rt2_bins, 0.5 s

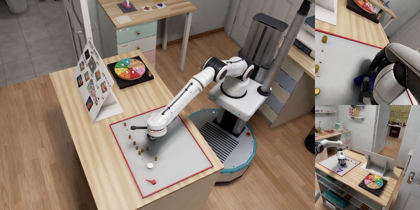R 665 -157 11, -3 -1 -100, -81 -58 3, 9, tips 24 44 154, 25 86 157, 9 62 105, -14 57 94, -30 56 84. Base. Camera 1360 394 1267, -52 -40 -75, -65 75 5

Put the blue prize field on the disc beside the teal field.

0 128 128 124 128 128 128 247 128 127 128 128 122 128 128 128 128 128 128 128 128 128 128 128 128 128
